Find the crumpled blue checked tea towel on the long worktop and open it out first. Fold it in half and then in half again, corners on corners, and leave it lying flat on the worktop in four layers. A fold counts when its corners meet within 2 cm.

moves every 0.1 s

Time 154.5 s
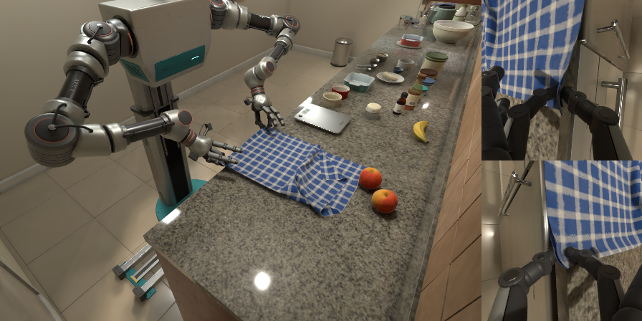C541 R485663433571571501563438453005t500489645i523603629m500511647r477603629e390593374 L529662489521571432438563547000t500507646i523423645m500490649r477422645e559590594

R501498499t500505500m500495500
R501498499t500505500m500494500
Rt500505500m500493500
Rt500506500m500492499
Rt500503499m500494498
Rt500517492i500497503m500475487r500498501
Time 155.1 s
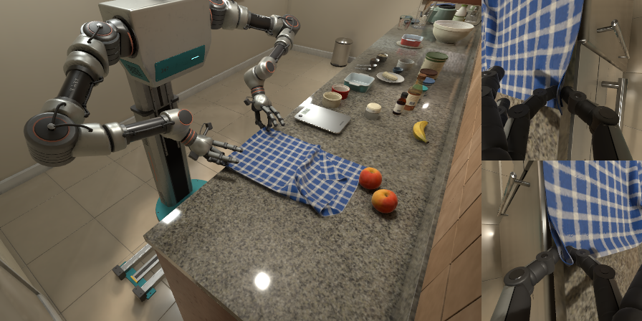C541 R485662433571571501563438453001t500491647i523603629m500510649r477603629e391593374 L529662489521571432438563547000t500507646i523423645m500490649r477422645e559590594

Rt500528483i500494505m500458471r500495504
Rt500536475m500450457r500494505
Ri500494505m500450458r500494505
Rt500535476i500494505r500494505
R500500500i500493505r500494505
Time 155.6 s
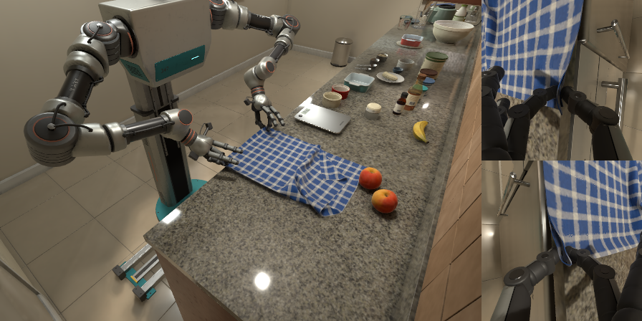C541 R485662433571571501563438453000t500492646i523595636m500509648r477594636e391593374 L529662489521571432438563547000t500507646i523423645m500490649r477422645e559590594

R500497500502500500500i500493505r500493505 L500497500500500502500
R500493499504501501500r500493504 L500492500499499505500
R501486499507501502500i500494503r500497502 L500485500499499508500
R502478499510502503500i500495503r500496502 L500479500500499511500
R502471498512503504500i500496503r500495503 L500472500500498514500
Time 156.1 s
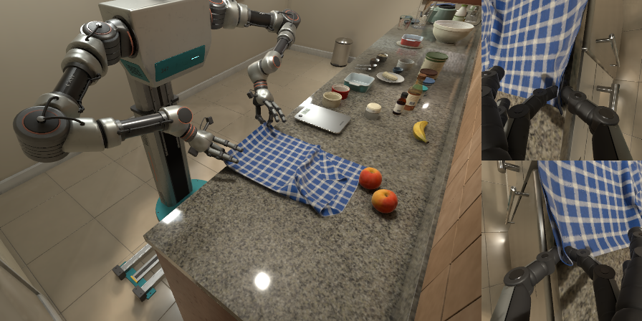C541 R485655432568573508563446444000t500492646i523586642m500509648r477587641e389588373 L529655489512573433429554546000t500507646i523423645m500490648r477422645e560584597

R502465498513503505500i500495503r500496502 L500466500500498515500
R502459498512502505500i500497501r500496502e494470495 L500459500501498513500
R501455500510502504500i500502499r500497501e494470496 L500455500501498511500e500471510
R501451500508501504500i500501499r500497501 L500451500501499509500
R500449500507501504500i500499500r500497501 L500448500501500508500
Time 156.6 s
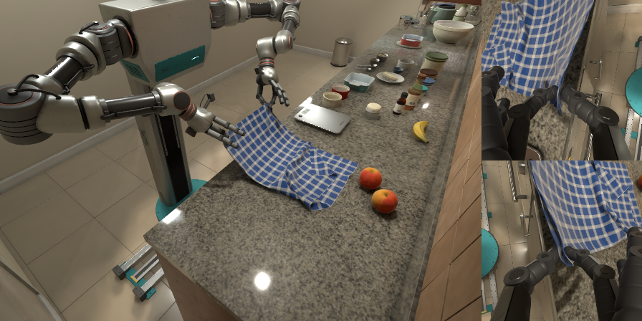C541 R486631432563576519564463433000t500492646i523585643m500509648r477581644e385573371 L529631489499575434418537544000t500507646i523423645m500490648r477422645e559570602

R500447501506501503500i500500499r500496502 L499447500502500507500
R499448501506500503500i500498501 L499448500502499506500
R499449501505500503500i500496502 L499449501501499505500
R499449501504500502500e498480501 L498449501501500504500
R498450502i500497501e498480501 L497450502501500503500
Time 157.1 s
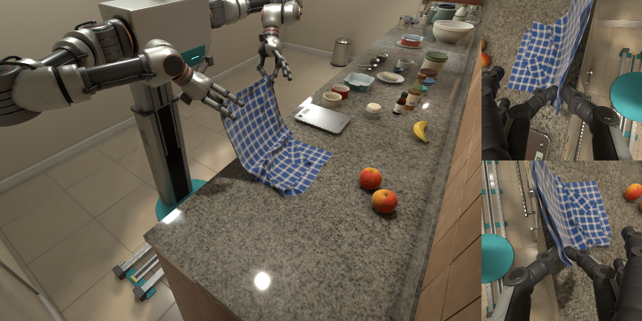C541 R485602433559577525565472429000t500492646i523580645m500509648r477578645e383562371 L528602490493577436414528544000t500507646i523423645m500490648r477422645e558560606

R497451503i500498501e499480501 L496452503e497480501
R496452503 L496452503
R496452503i500499500 L496451502
R496452503 L495452502
R496452503 L496452503
